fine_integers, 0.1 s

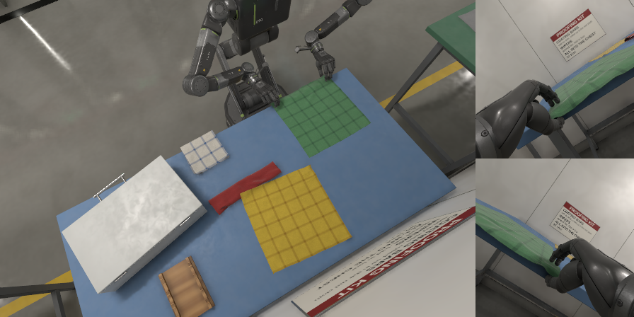R 385 -129 852, 70 13 -70, 70 7 71, 29, tips 15 25 125, 24 68 125, 6 69 125, -10 40 66, -22 39 59. L 387 179 852, 70 -13 -70, -70 7 -71, 30, tips 15 -24 124, 24 -69 125, 6 -70 125, -10 -40 66, -22 -39 60. Base. Camera 1008 -604 2019, -36 13 -92, 48 87 -6
38547,-12939,85159,16752,18943,8257,2890,1538,2468,12468,2366,6849,12547,616,6865,12544,-986,4012,6639,-2151,3905,5931,38722,17944,85183,-16701,19001,-8265,2992,1522,-2446,12433,2364,-6882,12532,626,-6995,12490,-963,-4033,6607,-2153,-3901,5974,0,0,0

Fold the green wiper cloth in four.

38346,-12962,85504,16745,18935,8257,2286,1538,2668,12468,2366,6649,12547,616,6665,12544,-986,4013,6457,-2129,3905,5916,38500,18020,85521,-16706,18987,-8269,2368,1522,-3046,12233,2364,-6582,12432,626,-6695,12390,-963,-4033,6507,-2153,-3901,5874,-4,-1,3
